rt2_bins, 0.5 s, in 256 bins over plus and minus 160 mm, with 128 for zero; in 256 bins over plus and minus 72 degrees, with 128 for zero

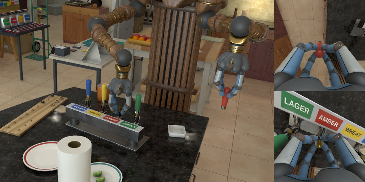R 796 28 132, 0 0 -100, -43 -90 0, 25, tips 0 -22 178, 22 0 178, 0 22 178, -22 0 178. L 795 528 361, 0 0 -100, 74 -68 0, 22, tips 0 21 178, 21 1 179, 0 -20 178, -21 0 178. Base. Camera 2074 653 860, -85 -36 -40, -42 90 8

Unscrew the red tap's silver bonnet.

0 128 128 128 128 128 221 242 128 128 128 128 128 128 128 128 128 128 128 128 128 128 128 128 128 128 246 128 128 128 128 128 128 128 128 128 128 128 129 128 128 128
